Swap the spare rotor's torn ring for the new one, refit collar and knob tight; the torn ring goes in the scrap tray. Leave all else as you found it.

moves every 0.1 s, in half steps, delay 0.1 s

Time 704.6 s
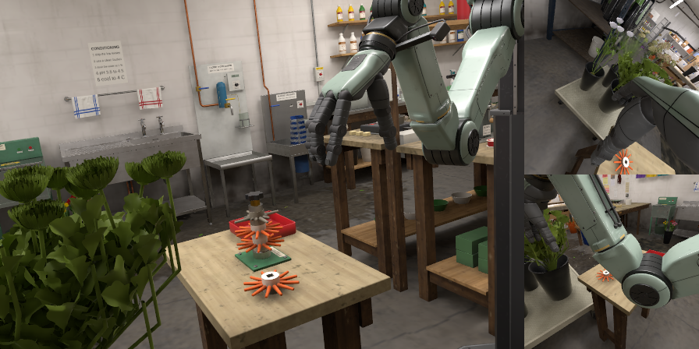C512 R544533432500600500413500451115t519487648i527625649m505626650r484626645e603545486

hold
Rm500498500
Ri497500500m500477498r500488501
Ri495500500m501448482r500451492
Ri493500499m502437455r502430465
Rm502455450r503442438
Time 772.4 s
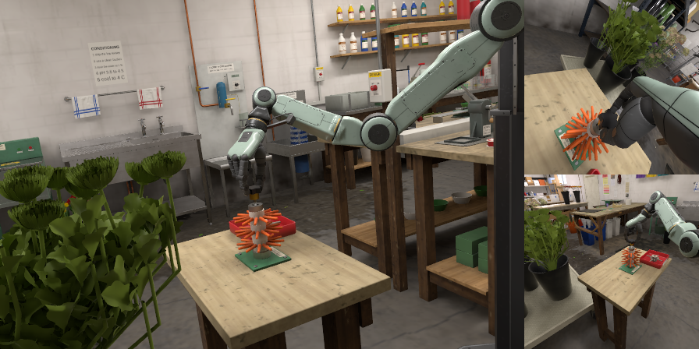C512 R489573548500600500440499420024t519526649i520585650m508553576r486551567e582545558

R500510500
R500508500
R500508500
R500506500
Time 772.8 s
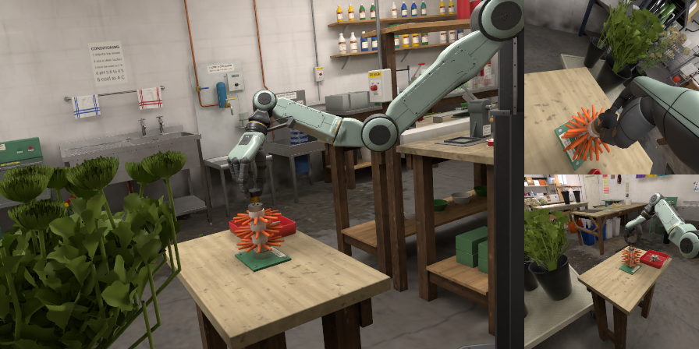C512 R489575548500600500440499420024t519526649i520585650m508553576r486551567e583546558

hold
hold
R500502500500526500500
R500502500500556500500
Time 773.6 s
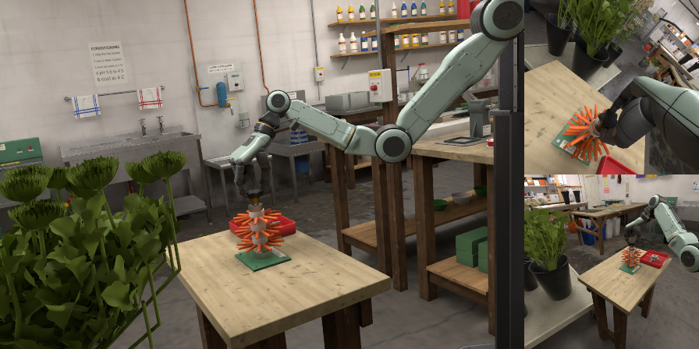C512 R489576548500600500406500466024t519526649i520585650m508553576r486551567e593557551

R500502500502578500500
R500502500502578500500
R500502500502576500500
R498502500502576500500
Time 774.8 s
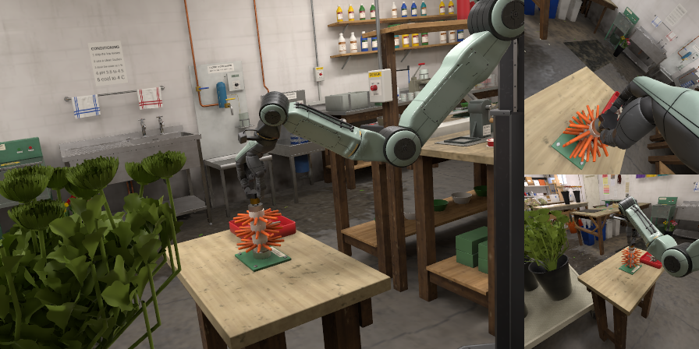C512 R489576548500600500444500583027t518523649i520586650m508553576r486551567e588553534

Rt501498500i500503500
Rt501494500i500506500m500499504r500499504
Rt501494500m500499508r500498506
R492498505t501497500m500498509r500499506
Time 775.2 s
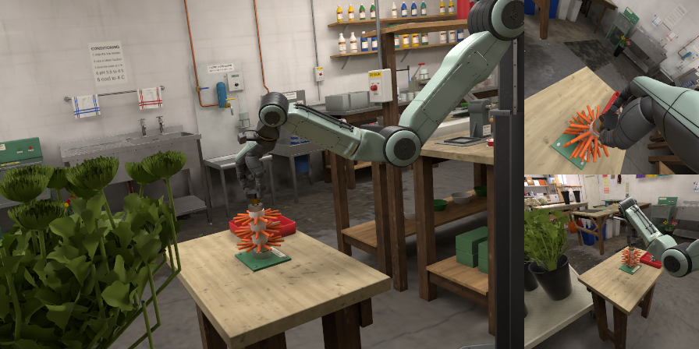C512 R489576548500600500444500583033t519519649i520591650m508553578r487551569e588553534

R482496507t501500500m500500507r500499507
R466498506500494500500m500501505r500499506
R450500505500484500500t501503500m499501504r500499505
R449500518500480502500t501507500
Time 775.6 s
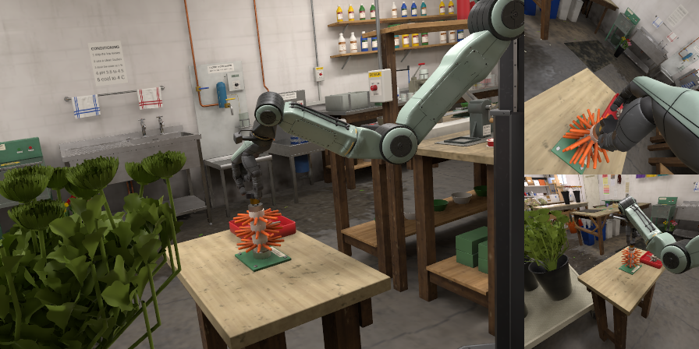C512 R483576549501600500441500581040t519513649i519593650m508552588r487549578e583548535

R460500535500478502500t500509500m500500501
R483500547500478500500t498509499
R505500550500478500500t495508499
R527502540500478502500t491503499
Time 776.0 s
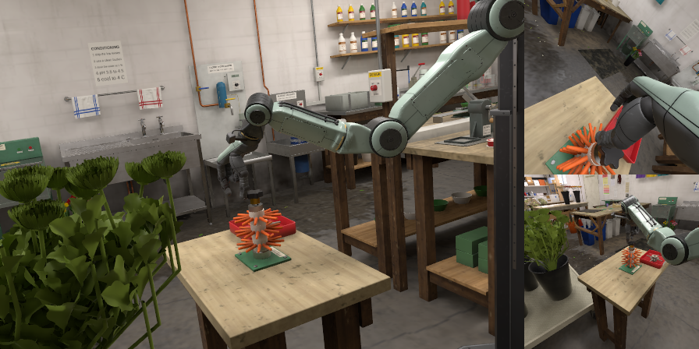C512 R476575555501600500429500570030t527523648i520593650m508552589r487548579e582547541

R544504523500478502500t490498500
R550504497500476500500t492494500
R546504475500476500500t496491501
R531504456500478500500t499490501
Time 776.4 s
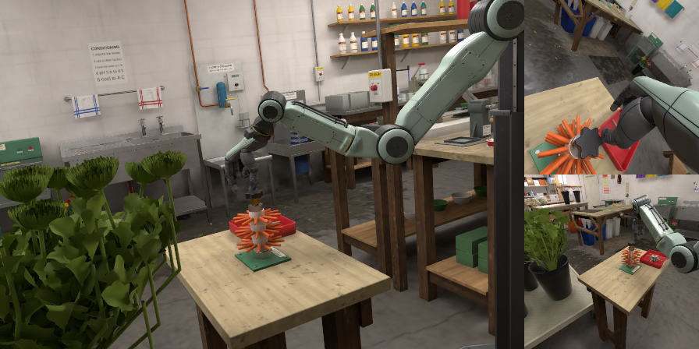C512 R484575559500600500418500558026t515527647i520593650m508552589r487548579e591556543

R512504443500478498500t502490501
R490504443500478498500t505493501
R468500448500480500500t508497501
R453500465500480500500t509501501
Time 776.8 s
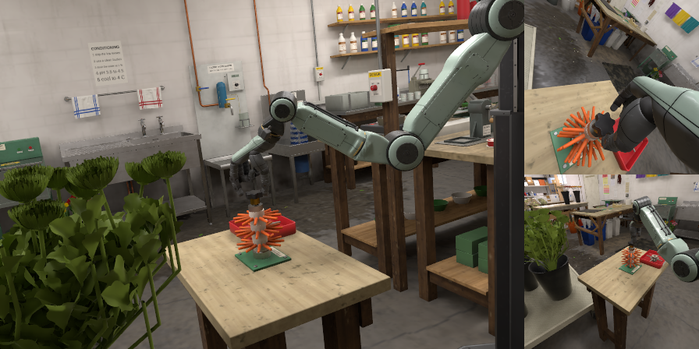C512 R486576548500600500410500543041t513512648i520593650m508552589r487548579e591556540

R445500488500478500500t508506501
R451500511498478502500t504509500
R462500533498480502500t501511500
R483500543500480502500t497510499
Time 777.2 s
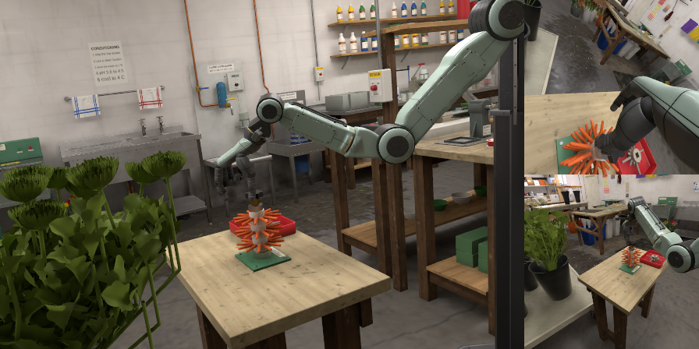C512 R475576546501600500404501528039t527514649i520593650m508552589r487548579e585550543

R503500550500478502500t493506499
R527504542500476500500t491499500
R546506527500476500500t490494500
R554506498500478500500t492489501
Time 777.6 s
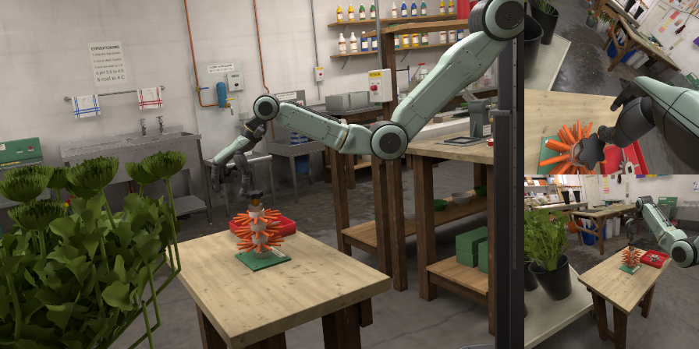C512 R477576555500600500401500512023t521530647i520593650m508552589r487548579e587552549

R552504472500478500500t496488501
R537502453500478500500t500489501
R516502443500478498500t504492501
R496502440500478498500t506497501
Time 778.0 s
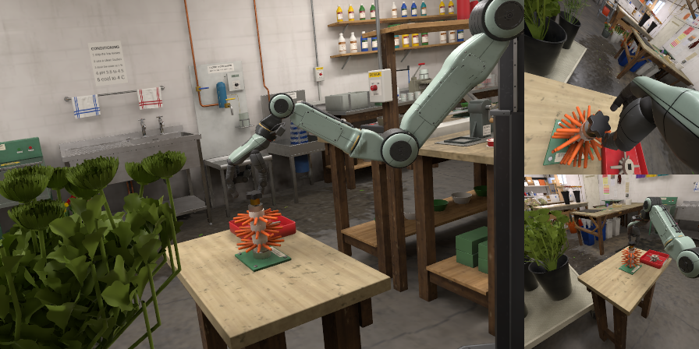C512 R486576549499600500400499496038t512515648i520593650m508552589r487548579e593557548

R474500448500480500500t507502501
R457500465498480500500t507506500
R449500485498478500500t504511500
R453500509500478500500t500513500
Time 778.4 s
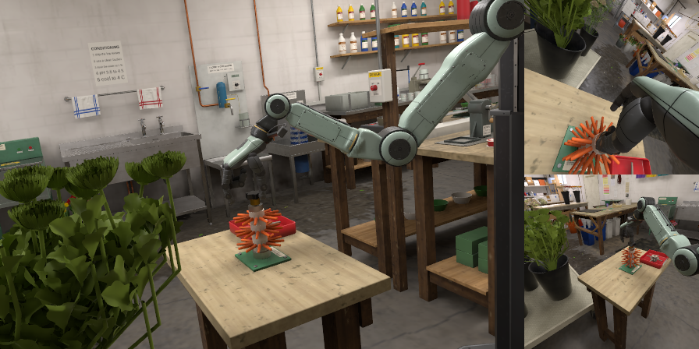C512 R480576539500600500402500479044t524509649i520593650m508552589r487548579e586552546

R462500533500478502500t496512500
R483500547498478502500t492506499
R508502554498478500500
R531504544500478500500t491494500
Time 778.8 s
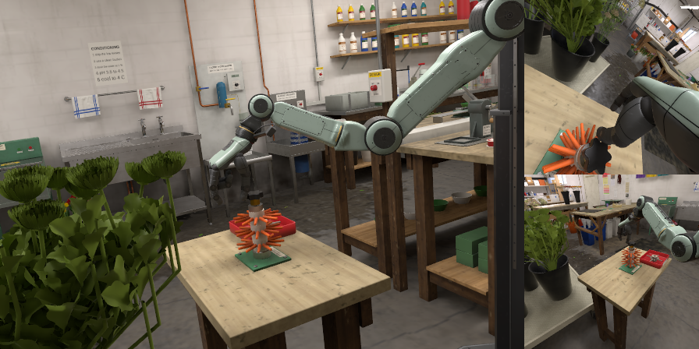C512 R474576545500600500407500464023t524530648i520593650m508552589r487548579e581546552

R548504525500478500500t493489501
R554504498500478500500t497487501
R554502476500478500500t501488501
R541500457500478500500t505491501
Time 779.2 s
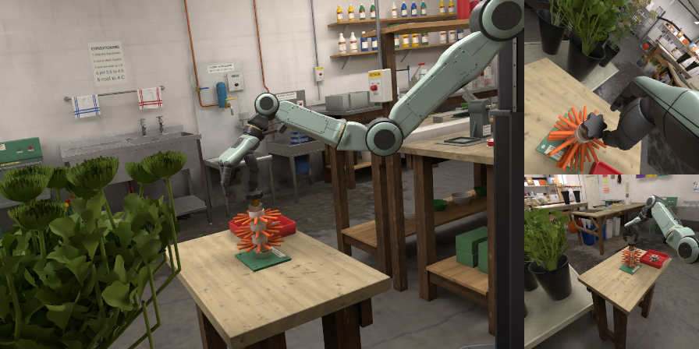C512 R483576549499600500414500449033t512520648i520593650m508552589r487548579e587551555

R522500446500478498500t507496501
R500502444500480498500t508501501
R480502447500480498500t506506500
R463500464498478500500t503510500
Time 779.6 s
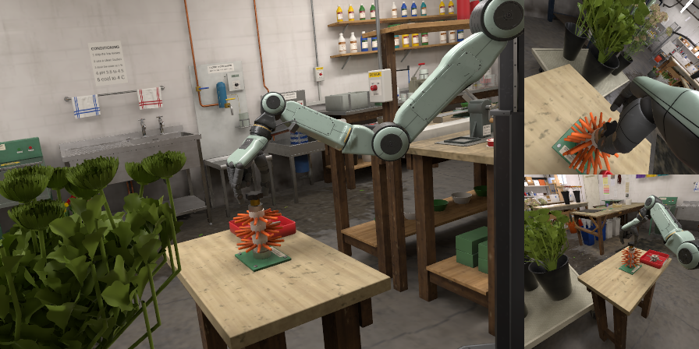C512 R487577538500600501423500436046t521508649i520593650m508552589r487548579e585550551

R451500485498478500500t499512500
R453500509500478500500t496512500
R462500533500478502500t491507500
R483502549498478502500t490500500
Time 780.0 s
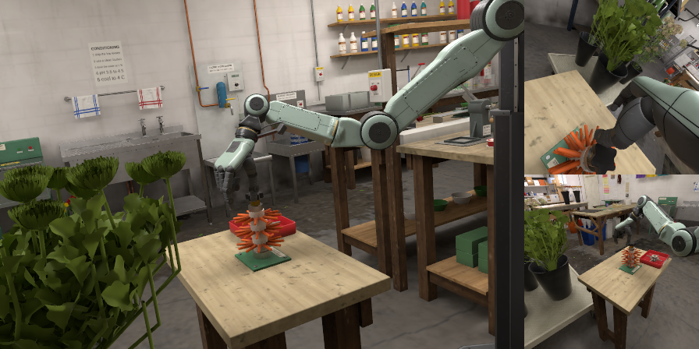C512 R479577535501600500435501424028t528526648i520593650m508552589r487548579e576539553

R508502556498478502500t490494500
R531502548500478500500t493489500
R550502529500478500500t498487501
R556502504500478500500t502488501
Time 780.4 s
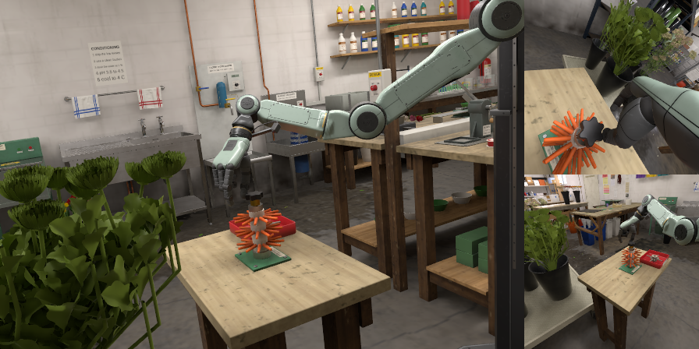C512 R481577545500600500448500414029t513524647i520593650m508552589r487548579e576538558

R557502482500480498500t505492501
R540500473500486498500t507497501
R522500476t507502501
R517500491t506505500
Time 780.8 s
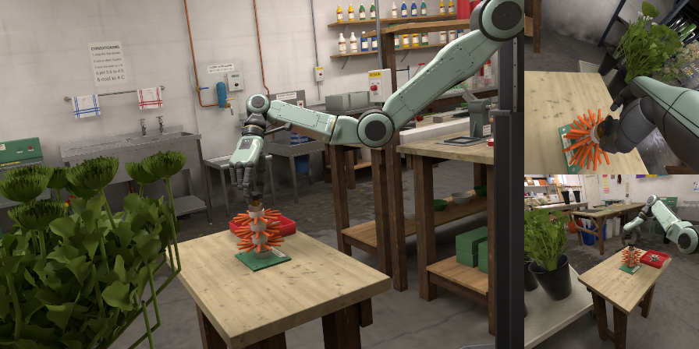C512 R491577543499600500460500408043t516511649i520593650m508552589r487548579e581544557

R521500507t504507500
R502500524t502507500
R472500534t500504500
R468498528t499502500
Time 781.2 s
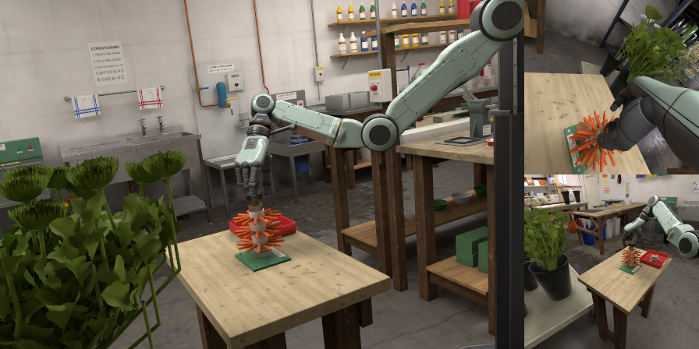C512 R493577545500600500460500408035t521518649i520593650m508552589r487548579e580542559

R483500511
Rt499500500
R502498498
hold
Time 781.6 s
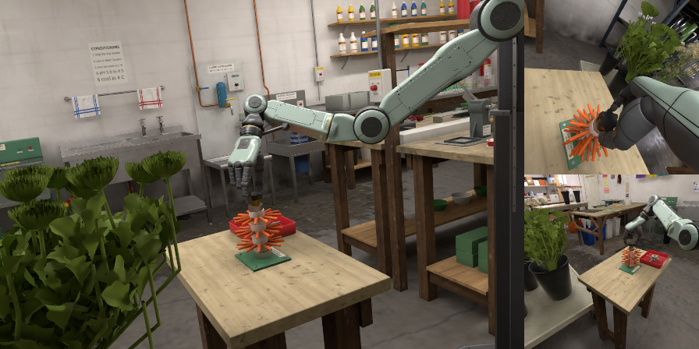C512 R489577547500600500460500408034t520519649i520593650m508552589r487548579e578540560

hold
hold
R500502500
hold
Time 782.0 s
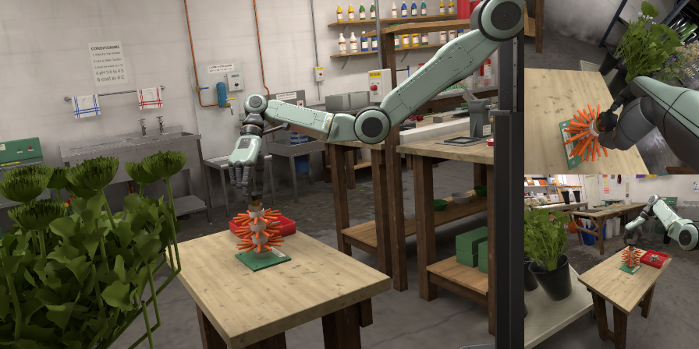C512 R489577548500600500460500408034t520519649i520593650m508552589r487548579e578540560

R500500500
hold
hold
R500500500500508500500t500502500i500498500
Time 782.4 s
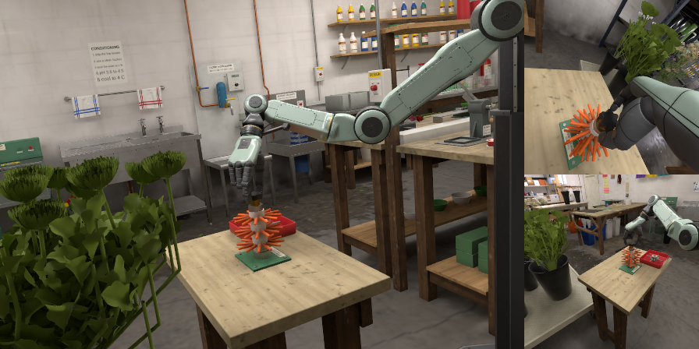C512 R489577548500600500460500408034t520519649i520593650m508552589r487548579e578540560

R500498500500516500500t500505500i500495500
hold
Rt500504500i500495500
Rt500504500i500495500
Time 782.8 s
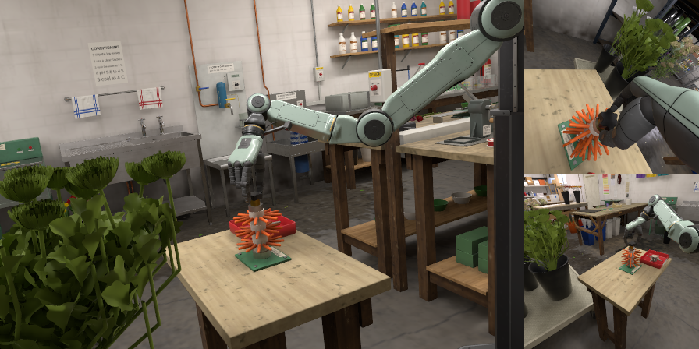C512 R489577548500600500453500412028t520523649i520589650m508552589r487548579e580542560

Rt500504500i500495500
Rt500504499i501495499
Rt501517496i502483496m500500497r500500498
Rt502528492i504472492m500500496r500500496
R502500500500504500500t503532491i505468490m500500496
R502500500500522500500t502532491i505467490m500500496r500500497
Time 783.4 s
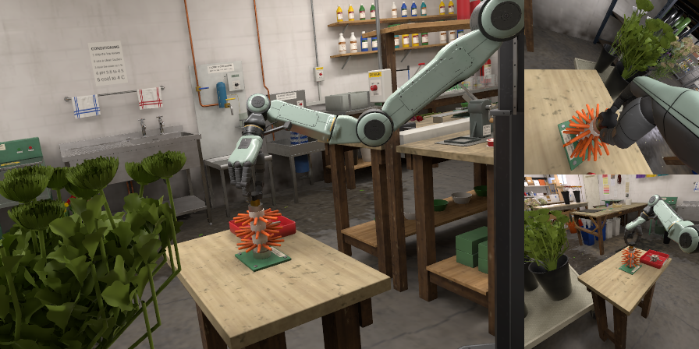C512 R489577548500600500453500412023t520527648i520585650m508553586r487549576e580542560

R500500500500542500500t503532491m500500496r500500497
R500500500502560500500m500500496r500500497
R500500500502572500500m500500496r500501497
R500500500500576500500m500500496r500501497
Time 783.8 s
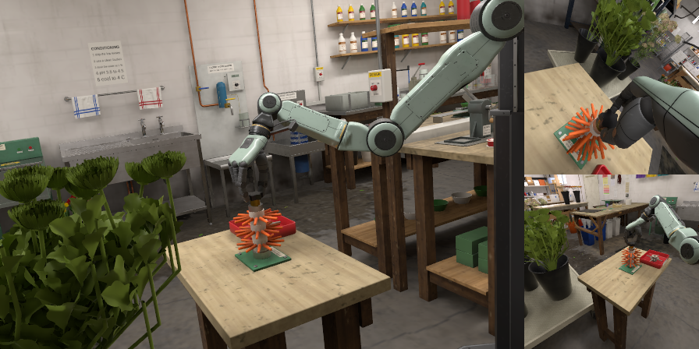C512 R489577548500600500425500434023t518527648i520585650m508553581r487549573e586550557

R500500500500576502500
R500500500500570502500t505533490m500501497r500501497
R500500500500562500500
R500500500502552500500
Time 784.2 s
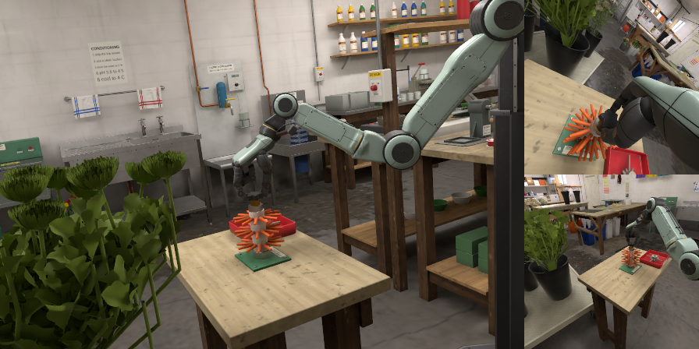C512 R489577548500600499401500489023t517527648i520585650m508554576r487550569e595559549

R500500502502544500500t507533490i505469490r500502499
R500500502500542500500
R500500502500542500500
R500500502502542500500
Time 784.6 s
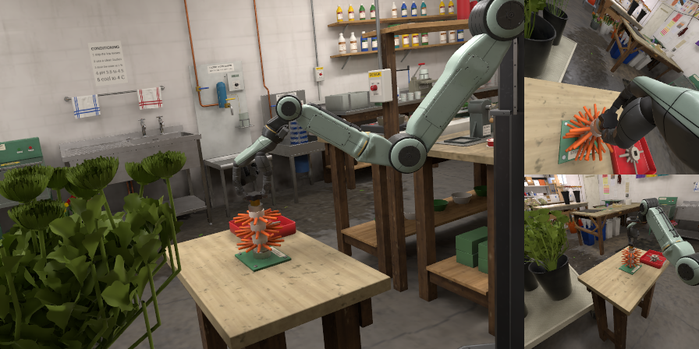C512 R489577547500600499402500521023t515527648i520585650m508554576r487552568e596560544

R500500502502542500500t511533490
R500500502500542500500
R500500502500540498500
R500500502502532498500
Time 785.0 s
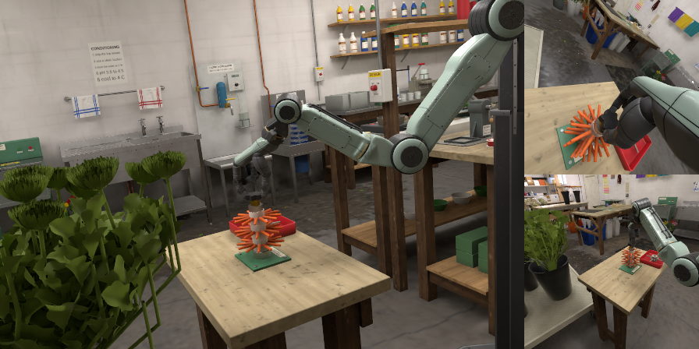C512 R489577547500600499413500549023t513527648i521584650m508554576r487552568e594559540

R502500502502522500500t515533490
R502500502500518500500
R502500502500516498500
R502500502500516498500t517534490
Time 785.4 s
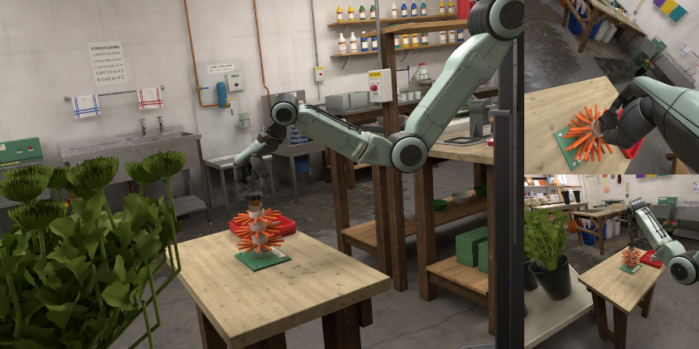C512 R489577547500600500420500560023t512527648i521584650m508554576r487552568e593558538

R502500502500518500500
R502500502502518500500t519534490i503470490
R500500500500496500500
hold
